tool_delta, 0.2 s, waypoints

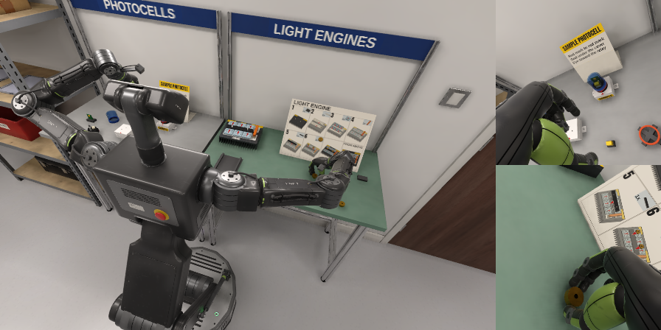R 383 851 806, 0 100 1, -43 -1 90, 24, tips 15 27 124, 24 66 125, 6 67 125, -10 41 66, -22 39 59. L -456 536 924, 0 100 -1, 3 -1 -100, 36, tips 15 -12 124, 15 -82 125, 6 -43 74, -10 -40 66, -22 -39 59. Base. Camera 870, 4 70 71, 100 -5 0

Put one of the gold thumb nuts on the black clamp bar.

R500500501501500500483t500504499i500496500m500495500r500500500l500500500 L500500500500500500501i500500500m500500500r500500500l500500500 B500500500
